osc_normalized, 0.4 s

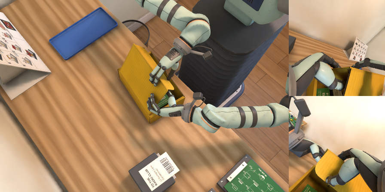R 489 48 179, 44 14 -89, 90 -14 42, 50, tips 12 9 104, 18 72 105, 3 72 105. L 532 66 151, -20 -95 -22, -96 16 21, 39, tips 12 -7 105, 18 -51 106, 3 -66 106. Base. Camera 790 319 979, -25 -31 -92, -76 65 -1

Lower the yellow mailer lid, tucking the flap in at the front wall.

[-0.114, 0.030, -0.131, -0.048, -0.276, 0.003, -0.20, 0.000, 0.000, 0.000, -0.006, -0.011, 0.010, 0.000, 0.000, 0.000, -0.132, 0.022, -0.051, 0.130, -1.000, -0.074, 0.83, 0.008, -0.169, -0.032, -0.005, 0.079, -0.039, 0.000, 0.057, -0.013, 0.000, 0.000, 0.000]
